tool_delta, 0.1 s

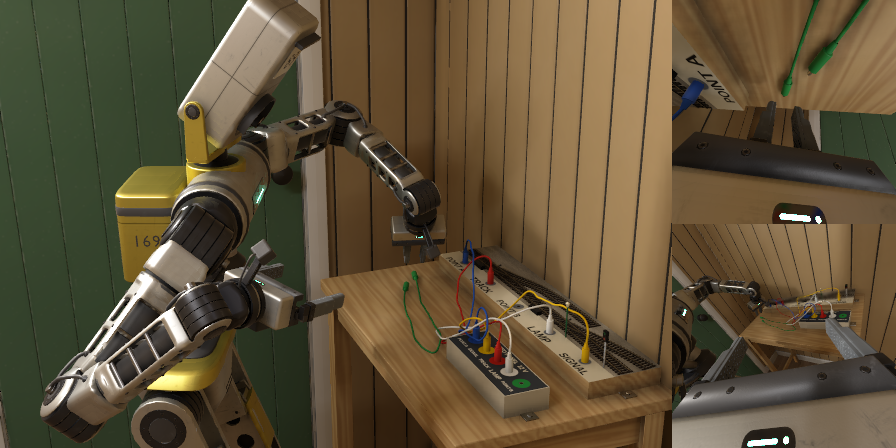R -62 593 1317, 61 18 77, 76 14 -64, 110. L 149 818 1958, -3 84 54, -100 -1 -4, 23. Base. Camera 872, -1 35 94, 100 3 0

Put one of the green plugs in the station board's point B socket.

R500500500 L504499507500500500500 B500500500
